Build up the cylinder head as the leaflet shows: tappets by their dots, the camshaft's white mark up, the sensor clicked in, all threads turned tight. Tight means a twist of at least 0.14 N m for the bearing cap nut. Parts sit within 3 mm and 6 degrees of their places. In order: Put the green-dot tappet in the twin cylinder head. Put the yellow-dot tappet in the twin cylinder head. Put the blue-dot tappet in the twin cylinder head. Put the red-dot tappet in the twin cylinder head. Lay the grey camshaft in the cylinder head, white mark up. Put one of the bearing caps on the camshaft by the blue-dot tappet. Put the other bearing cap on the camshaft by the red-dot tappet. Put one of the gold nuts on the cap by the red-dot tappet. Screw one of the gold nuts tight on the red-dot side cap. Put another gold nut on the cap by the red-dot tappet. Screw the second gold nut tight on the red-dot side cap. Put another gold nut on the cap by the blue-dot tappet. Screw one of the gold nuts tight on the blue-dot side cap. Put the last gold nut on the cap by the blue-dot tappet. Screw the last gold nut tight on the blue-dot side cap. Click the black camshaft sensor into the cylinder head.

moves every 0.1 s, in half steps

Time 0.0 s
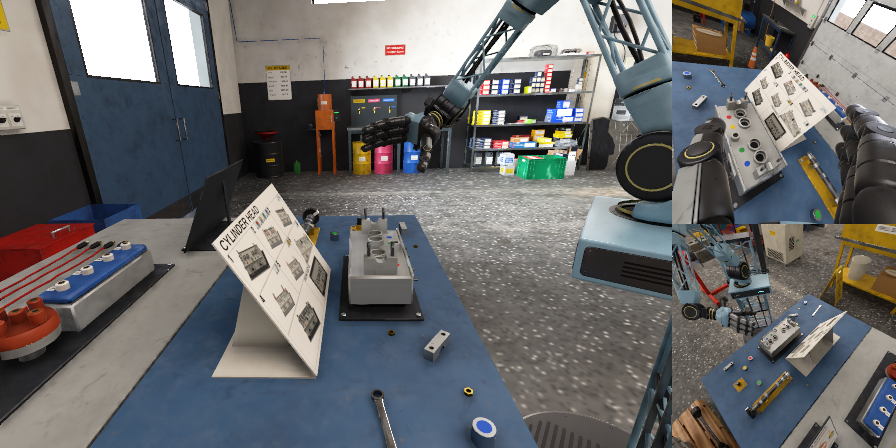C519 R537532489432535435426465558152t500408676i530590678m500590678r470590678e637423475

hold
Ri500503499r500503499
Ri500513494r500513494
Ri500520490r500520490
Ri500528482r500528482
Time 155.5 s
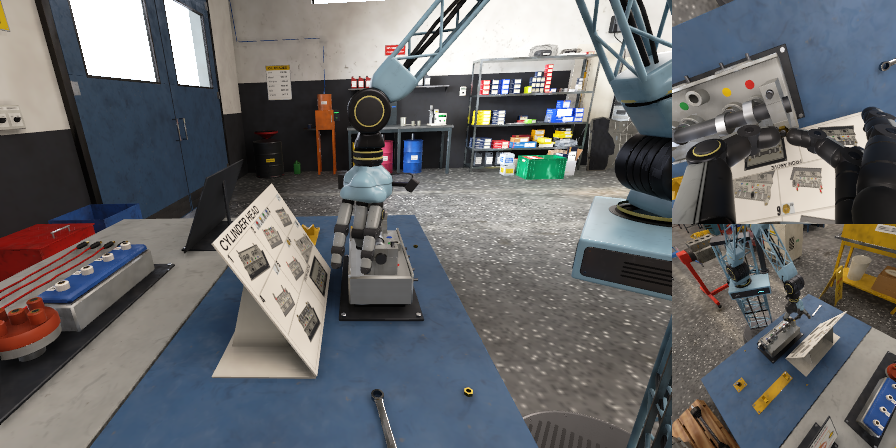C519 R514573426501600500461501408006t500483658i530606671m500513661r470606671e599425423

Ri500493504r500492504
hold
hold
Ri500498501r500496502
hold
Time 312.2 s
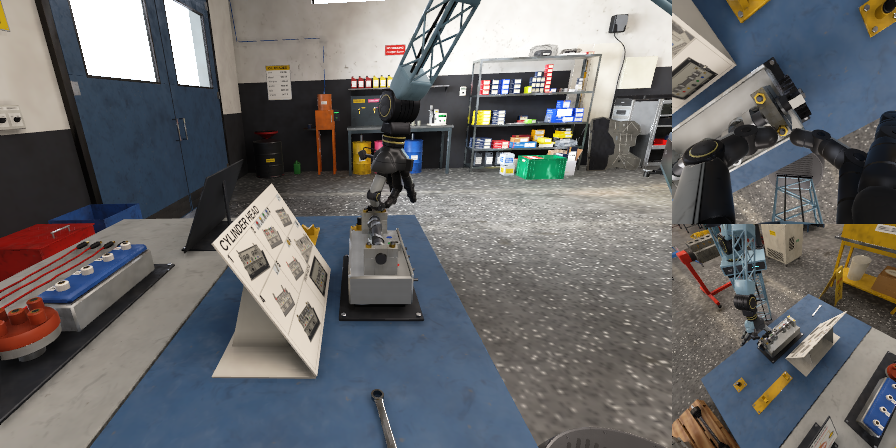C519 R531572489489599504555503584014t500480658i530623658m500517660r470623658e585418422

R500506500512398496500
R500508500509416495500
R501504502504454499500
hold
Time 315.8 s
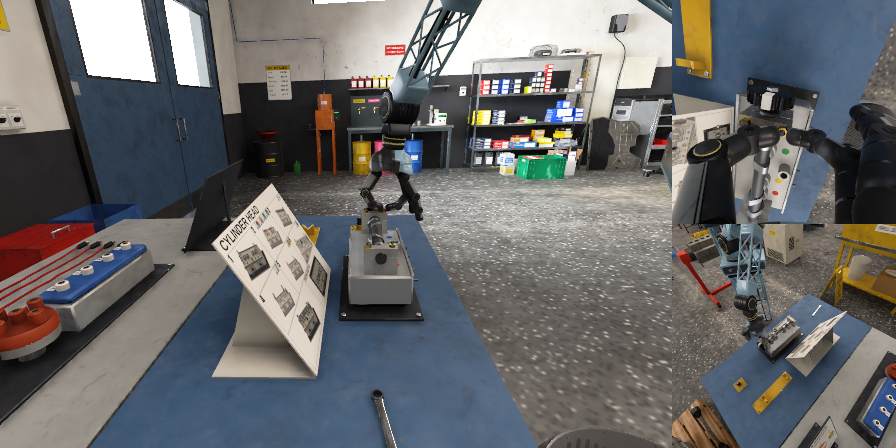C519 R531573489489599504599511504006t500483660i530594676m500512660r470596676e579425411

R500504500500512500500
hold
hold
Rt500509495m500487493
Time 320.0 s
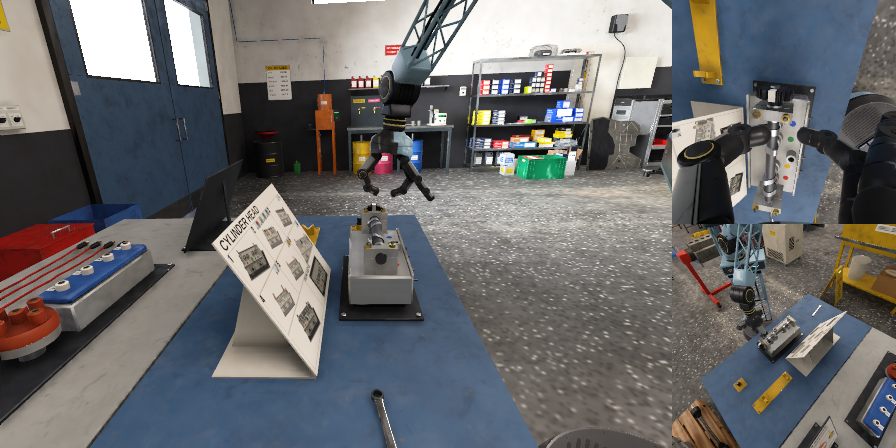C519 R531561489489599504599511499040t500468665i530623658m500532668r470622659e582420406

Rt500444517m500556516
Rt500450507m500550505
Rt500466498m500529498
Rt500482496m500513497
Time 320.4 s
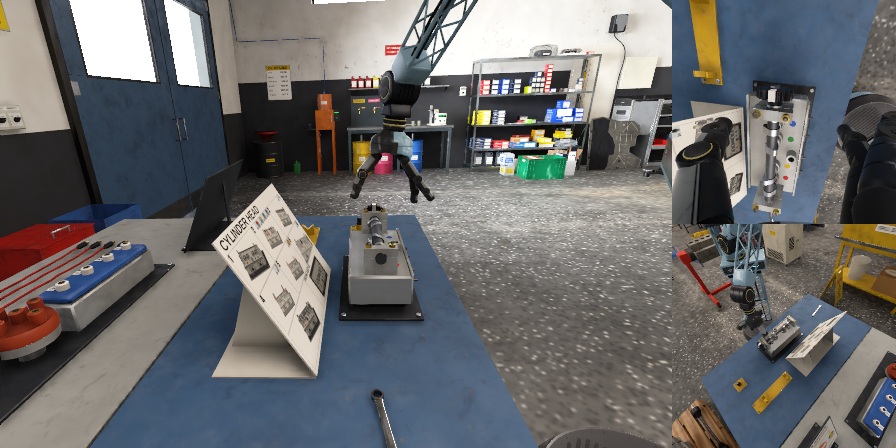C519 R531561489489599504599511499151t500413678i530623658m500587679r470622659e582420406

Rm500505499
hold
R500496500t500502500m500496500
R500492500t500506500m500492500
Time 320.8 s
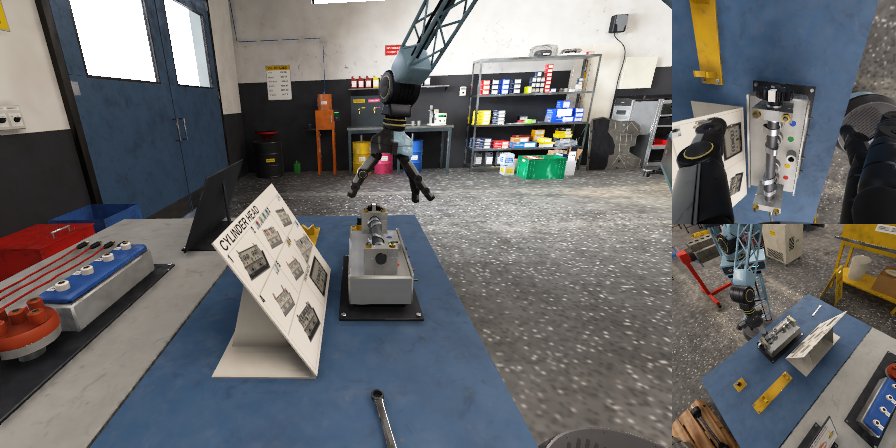C519 R531560489489599504599511499152t500410677i530623658m500588678r470622659e582420406

R500484503500498500500t500509500m500489500
R499478506502496499500t500510499m500490499
R497480515504492499500t500509499m500490500
R496492527510488500500t500508499m500490500
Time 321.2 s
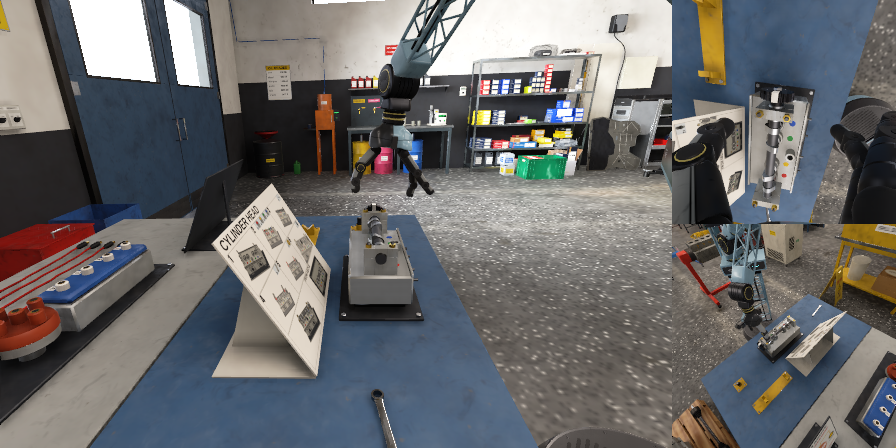C519 R531557491489599506599511503130t500421676i530623658m500574678r470622659e583418406

R495508538514482499500t500507500m500489500
R494518546517478499500t500507500m500488500
R493524549517476499500t500507500m500489500
R493526549518476501500t500508500m500489500
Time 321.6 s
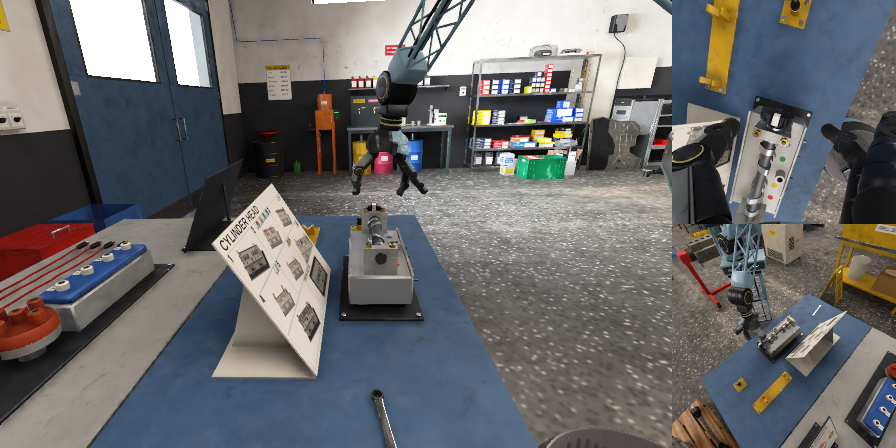C519 R529560500488598515598509520109t500429676i530623658m500561678r470622659e581421409

R493526549518476501500t500508500m500489500
R493524549518478503500t500508500m500488500
R493524549518476503500t500509500m500488500
R495524551518476503500t500509500m500488500
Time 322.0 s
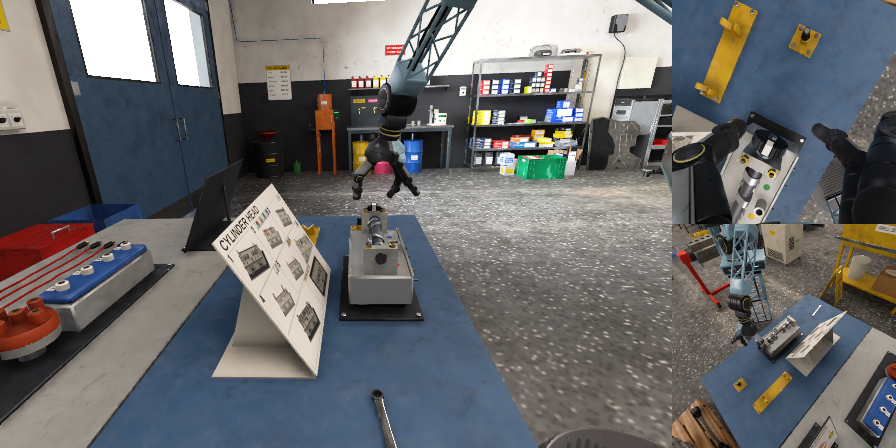C519 R528566511484595525593506537086t500438676i530623658m500547678r470622659e580423416

R495526551518476506500t500510500m500488500
R493526549518476506500t500510500m500488500
R496526549516476507500t500509500m500488500
R495524548516476507500t500509500m500494500e534488596
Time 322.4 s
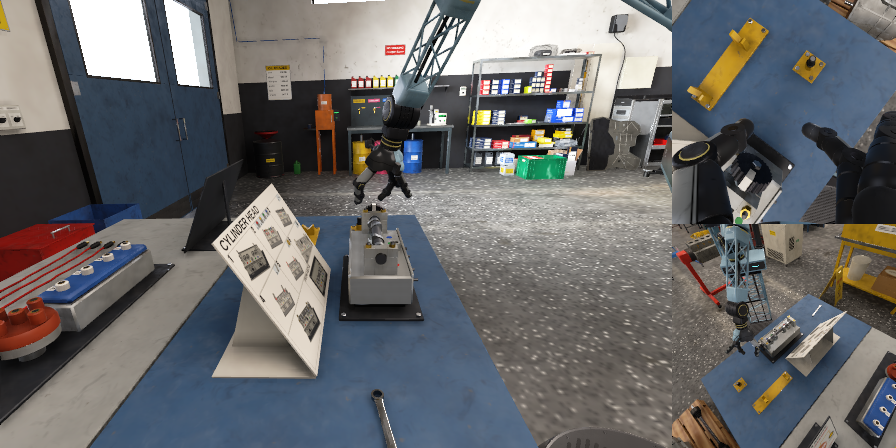C519 R526571521475591532585504553062t500448676i530623658m500533678r470622659e583423429

R497520544513480507500t500510500m500495500e540488601
R498516535511484507500t500511500m500496500e545488597
R499514527508488507500t500512500r500502498e551488598
R500514523507488505500t500512500
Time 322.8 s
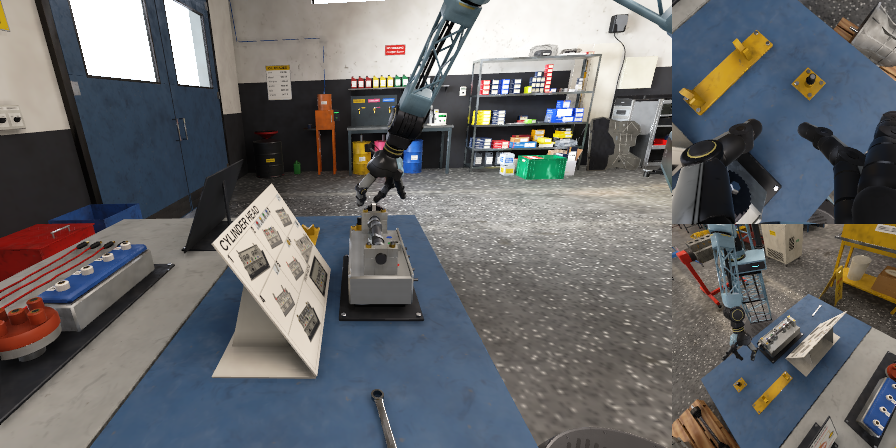C519 R525575528468588536578503563046t500460677i530623658m500529678r470622659e590421447

R498510522507488505500t500502499m500498499
R497510525508488507500t500507498i500499500m500489497r500501499
R497510528508486507500t500503499i500501498m500501500r500503497e569510608
R497512528506486508500t500505500m500502501
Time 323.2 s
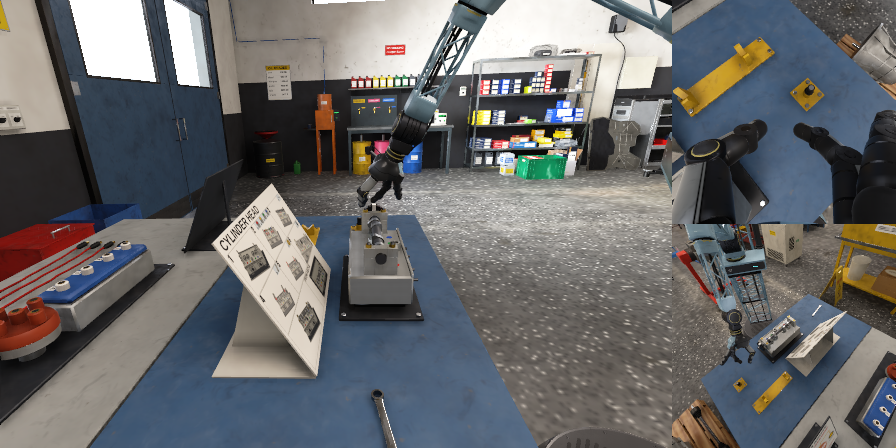C519 R525577533462585537572501570036t500466675i530620662m500525677r470621660e601422467

R495514529506486508500t500504501
R496518534509484508500t500503500i500505496m500495499r500503497e564532598
R497522541510480510500t500508498i500501499m500486496r500499500e568542600
R496524547510476512500t500501500i500503497m500502500r500505496e575552606
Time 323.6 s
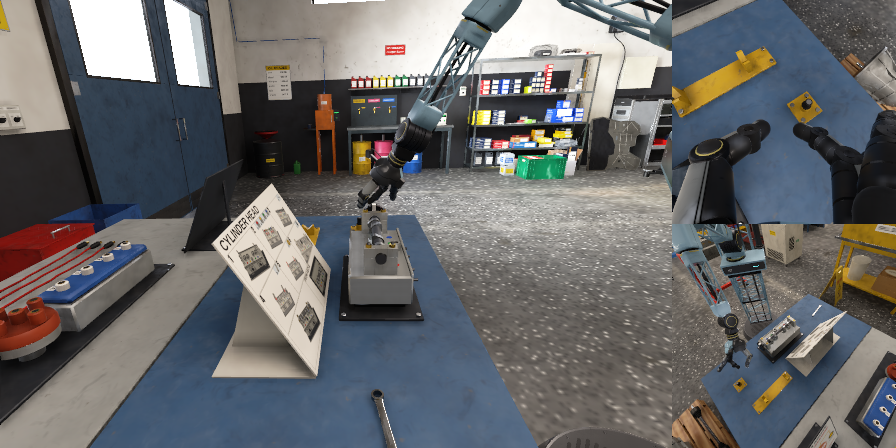C519 R523581540454580538563500578026t500471675i530620662m500520676r470618663e612428484

R496528549510474512500i500505496r500503497e586564610
R496528552511474514500i500505496m500509502r500507494e596576613
R496530552510474515500i500503497m500504501e602590610
R497530551508472517500i500504496e607598604
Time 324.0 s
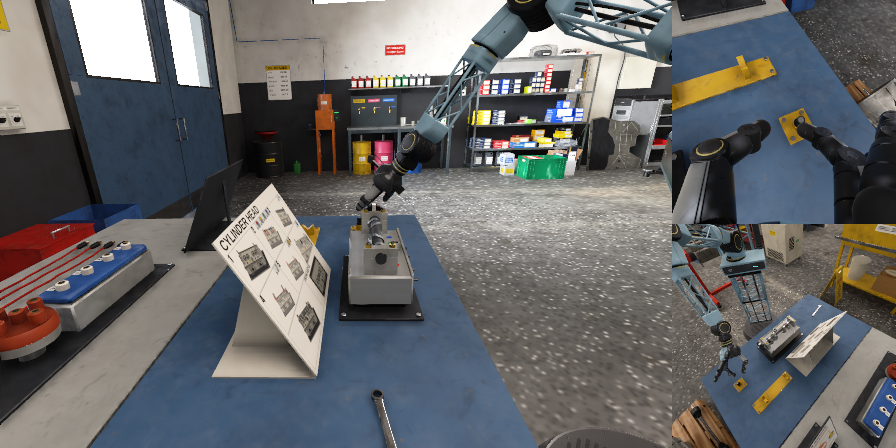C519 R521586550441573534548498588035t500470676i530622660m500528678r470623658e628441504

R499530552508474517500e611606596
R498532548508476517500e606612584
R498534542507478515500i500501499e598614570
R500534528504484512500
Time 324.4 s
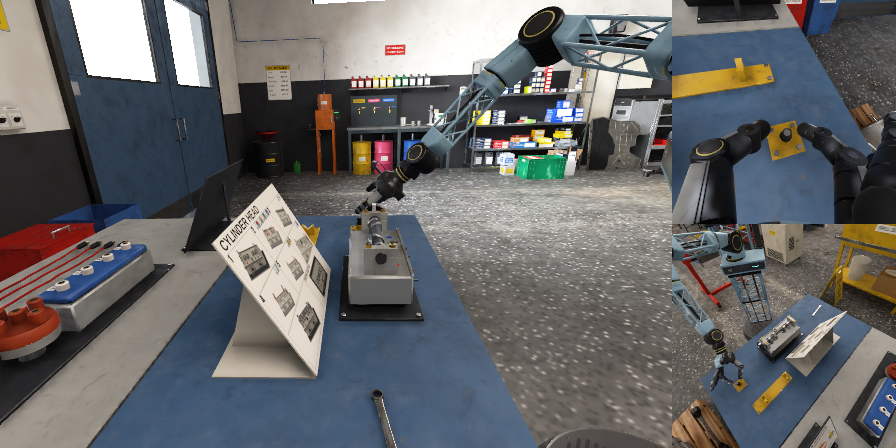C519 R520591560429565528533496594036t500470676i530625657m500528678r470625657e646461520

R501530517503490507500
R499522506
R500512500500498503500
hold
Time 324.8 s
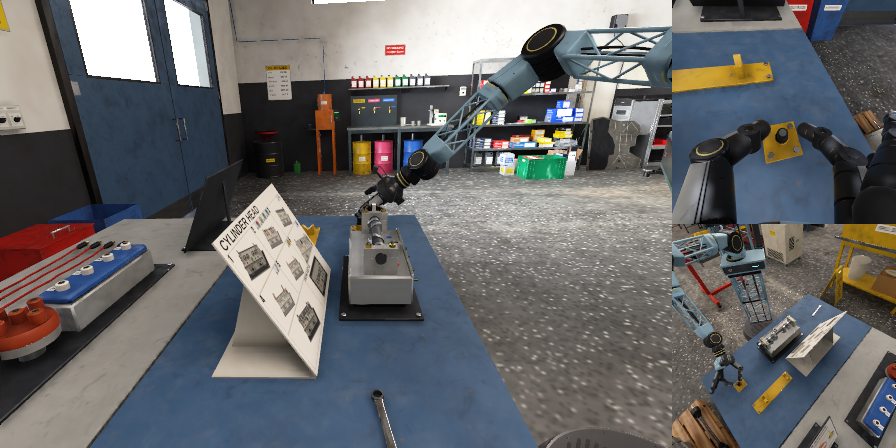C519 R520595561427563526531496595036t500470676i530625657m500528678r470625657e652470524

R502502499
hold
R499502498
hold
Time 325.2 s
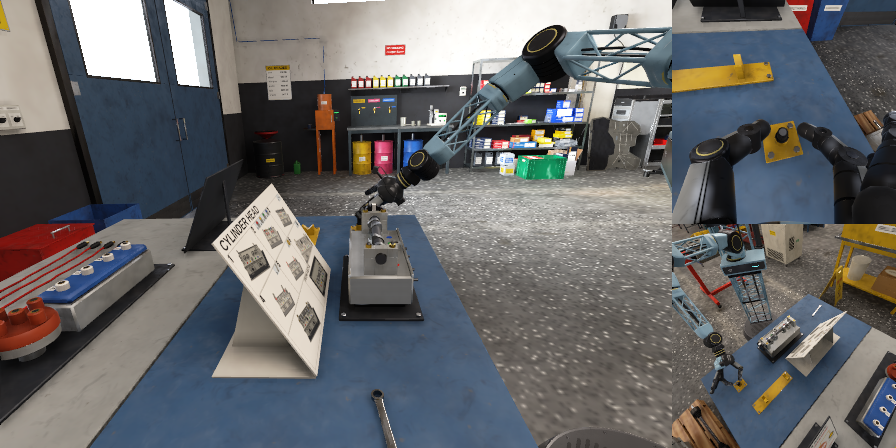C519 R520595561427563526531497595036t500470676i530625657m500528678r470625657e652471524

R500506500
R497514500
R494526499
R493534501
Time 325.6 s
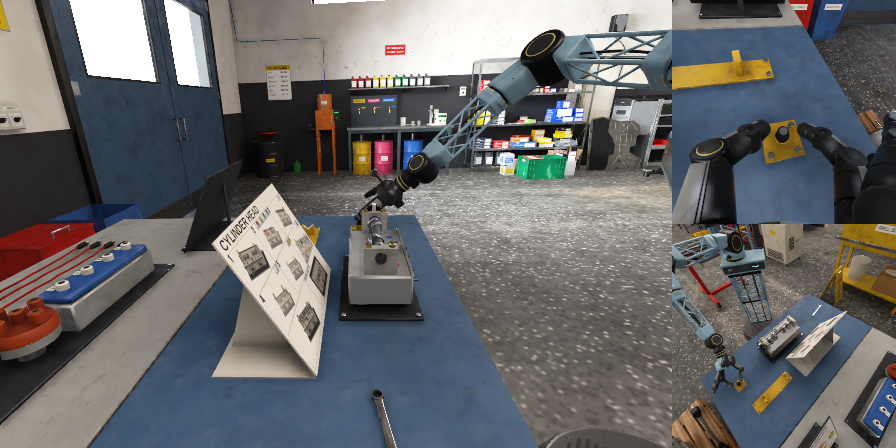C519 R519599561427563526531497595036t500470676i530625657m500528678r470625657e652474524

R494534499
R499528498
R500516500
R503510500
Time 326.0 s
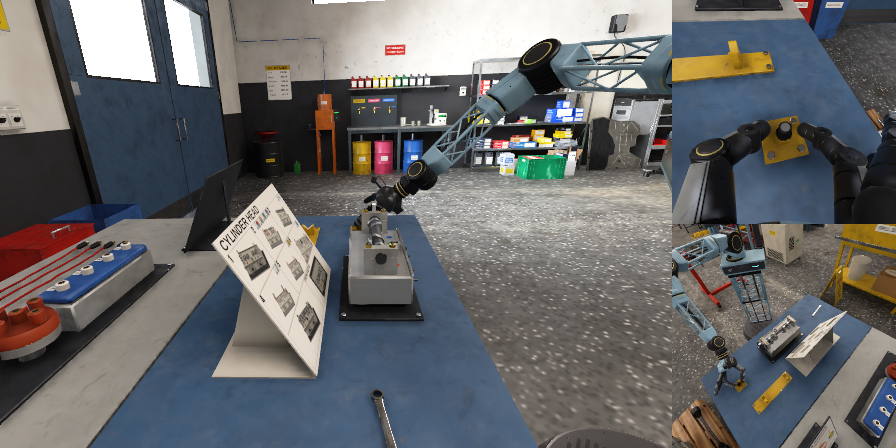C519 R519604561427563526531497595036t500470676i530625657m500528678r470625657e651479525

R500504500
hold
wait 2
Rt500503500m500497500
Rt500505500m500495500
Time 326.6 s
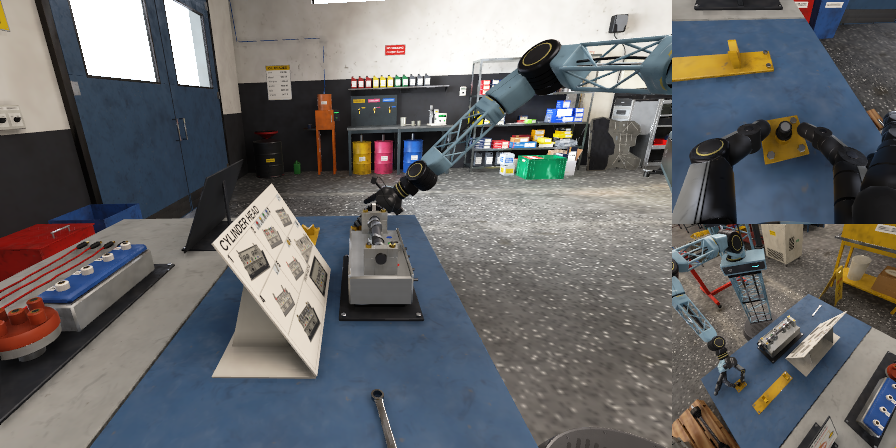C519 R519604561427563526531497595035t500470676i530625657m500528678r470625657e651480525

hold
Rt500505500m500495500
Rt500505500m500495500
Rt500505500m500495500
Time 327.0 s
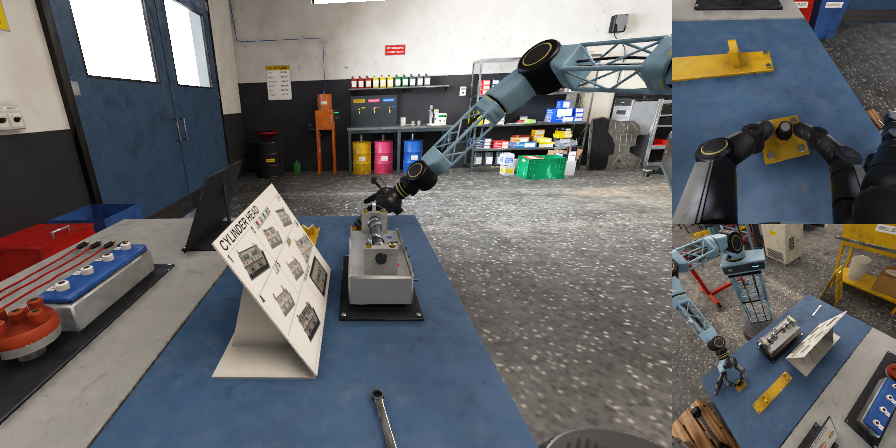C519 R519604561427563526531497595023t500475676i530625657m500522678r470625657e651480525

Rt500505500m500495500
Rt500505500m500495500
Rt500505500m500495500
Rt500502499m500496498
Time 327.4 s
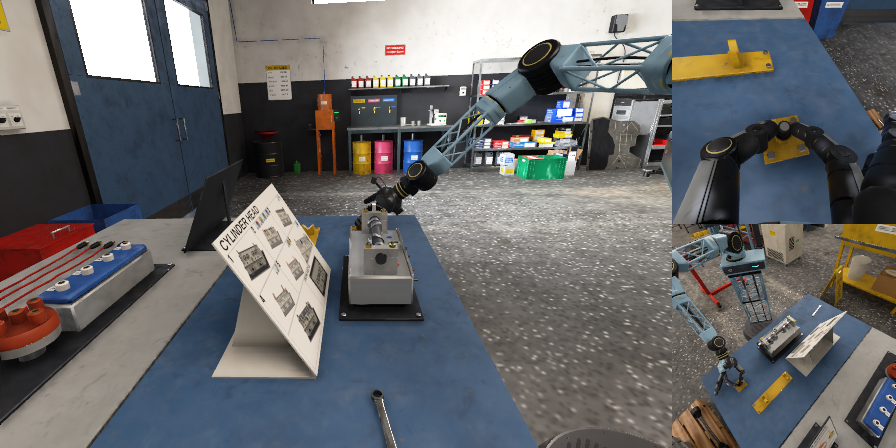C519 R519604561427563526531497595015t500480676i530625657m500518679r470625657e651480525

Rt500510495i500495504m500482492r500497502
Rt500518492i500493506m500470485r500493506
R500498500t500522489i500492506m500466482r500492507
R500494500t500521490i500492506m500467483r500492506
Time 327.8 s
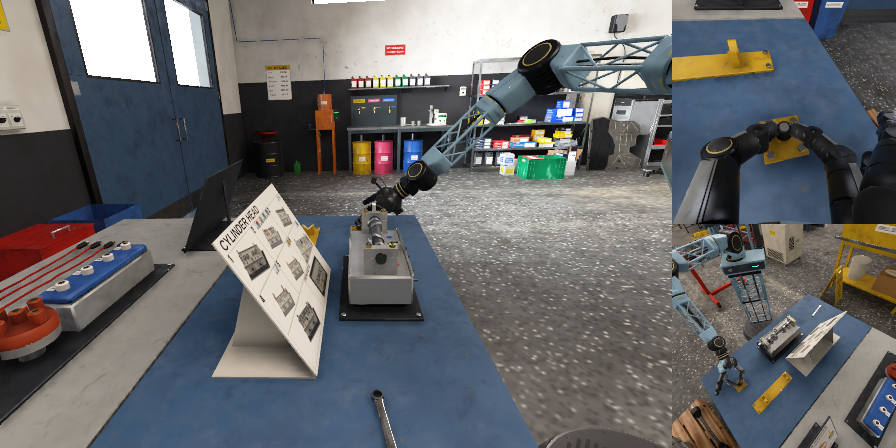C519 R519604561427563526531497595011t500481675i530619662m500516677r470619662e651480525

R502486499t500522490i500492506r500492506
R502474499i500492505r500492506
R500464497i500492505r500492505
R499454496i500492505r500492505
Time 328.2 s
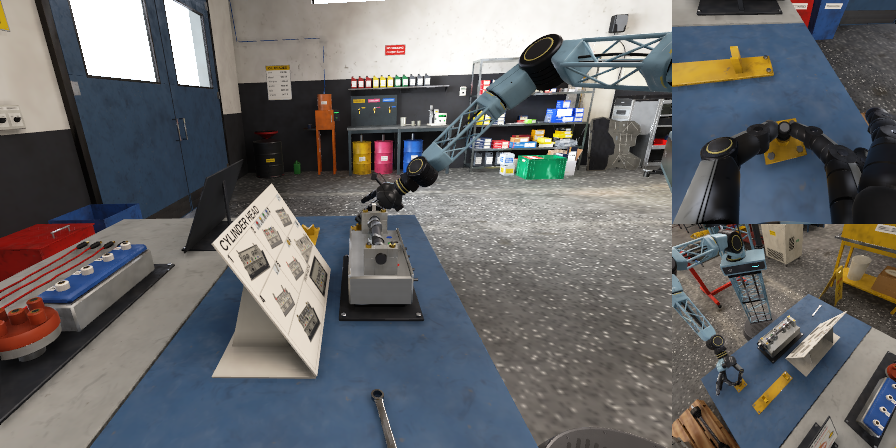C519 R519600561427563526531497595011t500482675i530609668m500516677r470610669e651476525

R501446486i500492505r500495503
R506434469i500492504r500494503
R508422450i500492504
R509412431i500493504
